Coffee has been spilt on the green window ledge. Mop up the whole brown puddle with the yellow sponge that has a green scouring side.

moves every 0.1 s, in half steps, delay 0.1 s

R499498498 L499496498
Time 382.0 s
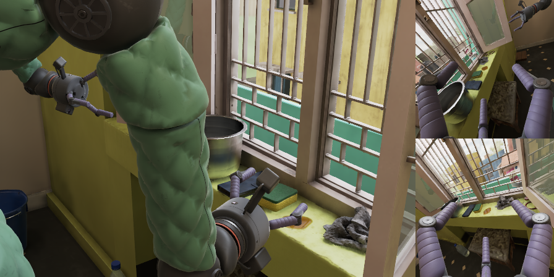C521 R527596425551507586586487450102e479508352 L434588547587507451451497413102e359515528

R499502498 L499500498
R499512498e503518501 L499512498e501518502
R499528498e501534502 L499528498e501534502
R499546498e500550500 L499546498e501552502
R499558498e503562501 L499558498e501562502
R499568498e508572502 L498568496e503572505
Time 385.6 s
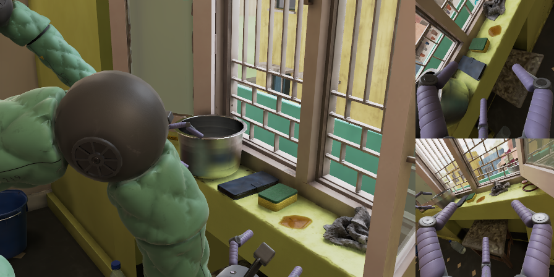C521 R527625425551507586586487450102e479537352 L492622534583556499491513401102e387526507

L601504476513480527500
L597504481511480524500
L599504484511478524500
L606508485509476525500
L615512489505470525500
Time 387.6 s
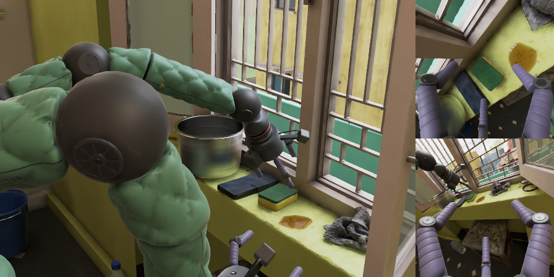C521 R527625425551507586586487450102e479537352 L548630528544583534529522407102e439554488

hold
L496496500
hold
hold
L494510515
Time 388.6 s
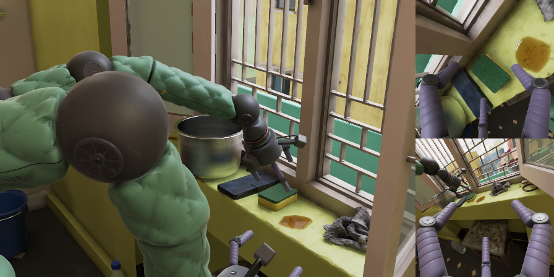C521 R527625425551507586586487450102e479537352 L547637534542584533530522407098e440560491

L502552512
L501538506
L499522503
hold
hold
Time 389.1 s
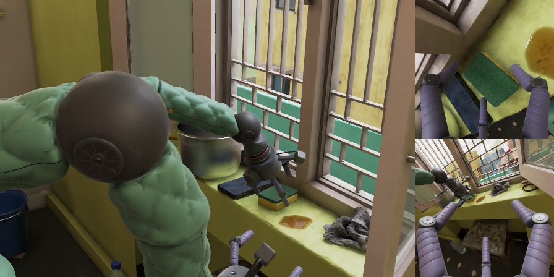C521 R527625425551507586586487450102e479537352 L547649538541585533530521407098e443570492

hold
hold
hold
hold
L497494499
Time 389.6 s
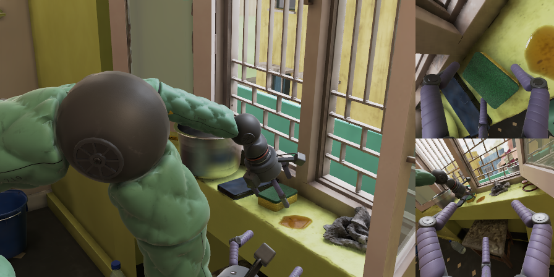C521 R527625425551507586586487450102e479537352 L547649538541585533530521407098e443570492

hold
hold
L497496499500500500460
L497496499500500500460
L496496500500500500460
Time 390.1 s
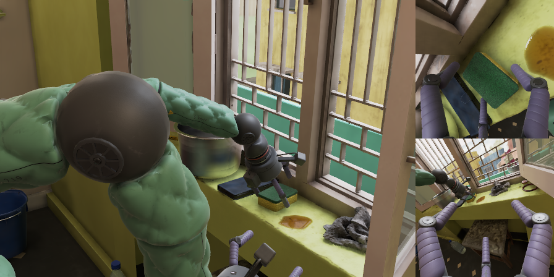C521 R527625425551507586586487450102e479537352 L548649538541585533530521407098e443570491

L496496500
hold
L496498500500500500460
hold
L497498499
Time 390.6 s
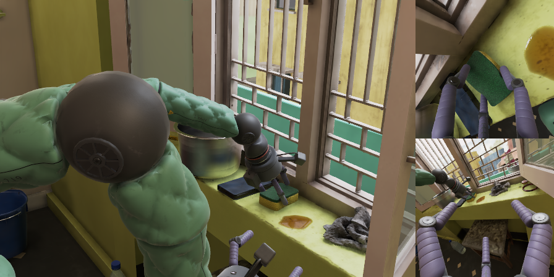C521 R527625425551507586586487450102e479537352 L548649538541585533530521407055e443570491

L497498499
hold
L496492497
L496484493
L495472482502504499500
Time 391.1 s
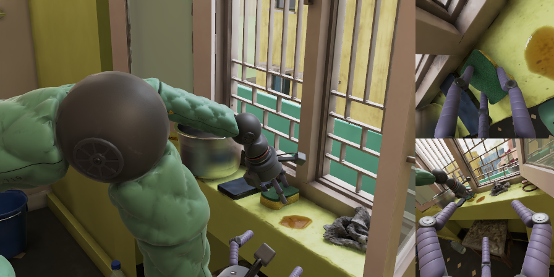C521 R527625425551507586586487450102e479537352 L547649537541585533530521407050e443570491

L495462471502508499500
L495462450500512500500
L500474429500516500500
L502488417498516501500
L503500418498516501500
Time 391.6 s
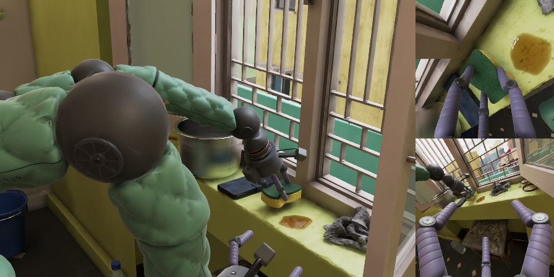C521 R527625425551507586586487450102e479537352 L547643530543585531525522406050e441561490

L503504432500514500500
L502506446500514500500
L500502463500510500500
hold
hold
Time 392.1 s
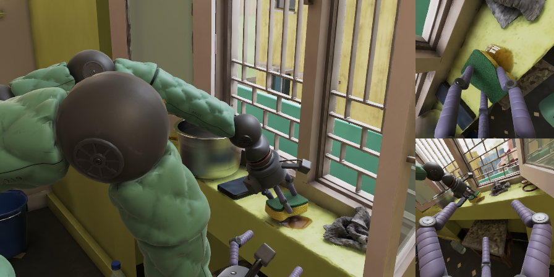C521 R527625425551507586586487450102e479537352 L549644516546585526515522404050e441557486

hold
L497498499
hold
hold
hold
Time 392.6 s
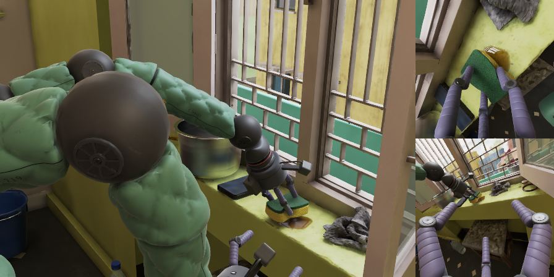C521 R527625425551507586586487450102e479537352 L549644515546585526514522403050e441557486

L496510502
L496522502
L496528502499502498500
L497522499
L501512493
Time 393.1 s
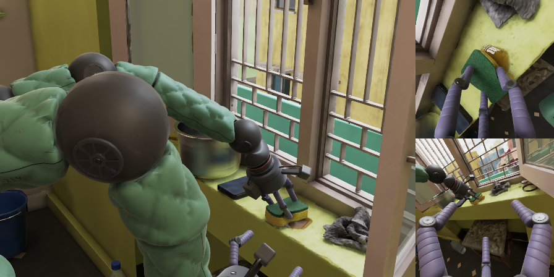C521 R527625425551507586586487450102e479537352 L549648515546585525513522403050e442559486

L506506485
L511502478
L515500473
L516500471
L514500472
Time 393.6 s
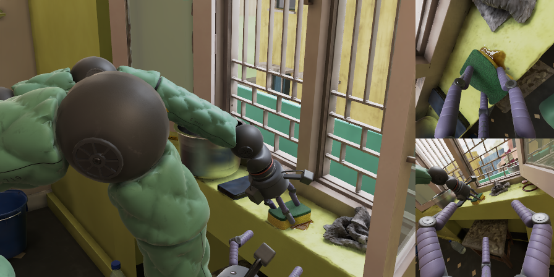C521 R527625425551507586586487450102e479537352 L550649513546585525513522403050e443561484

L515500473
L515498473
L513498474
L513498479
L516500491
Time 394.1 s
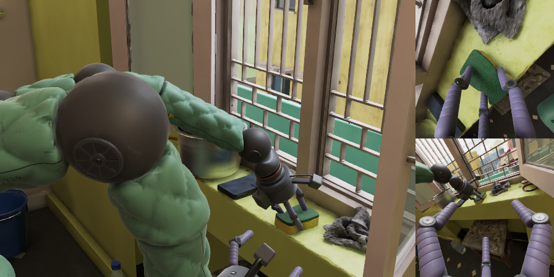C521 R527625425551507586586487450102e479537352 L554649507546585525513522403050e446563481

L518500504
L520498512
L518498515
L508498518
L495498521
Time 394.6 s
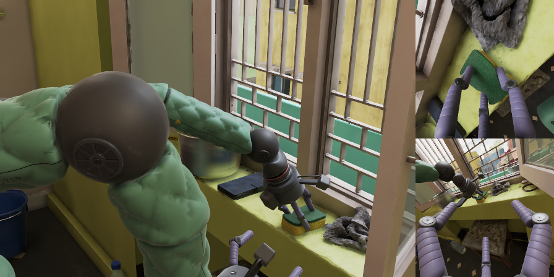C521 R527625425551507586586487450102e479537352 L558649507546585525513521403050e448569479

L486498524
L481498529
L479500528
L479498528
L478498526
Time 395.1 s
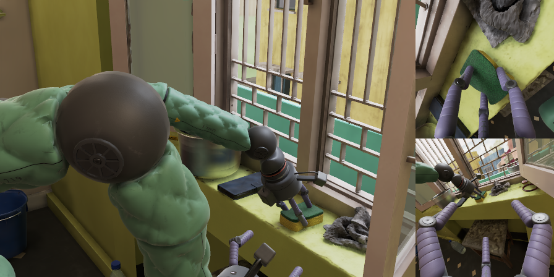C521 R527625425551507586586487450102e479537352 L557649512547585525513521403050e447568481

L478500526
L480498525
L483498523
L486490517
L490482515500498500500
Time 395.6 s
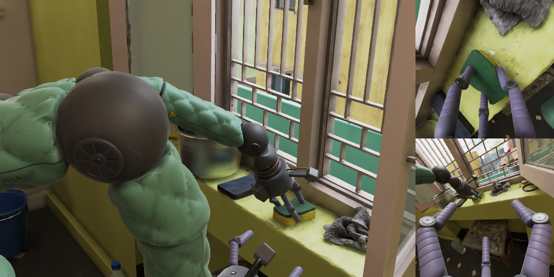C521 R527625425551507586586487450102e479537352 L553649517547585525513521403050e445566485

L492468518500494500500
L490458528500490500500
L486458549500486500500
L478468567500484500500
L476482577500484500500
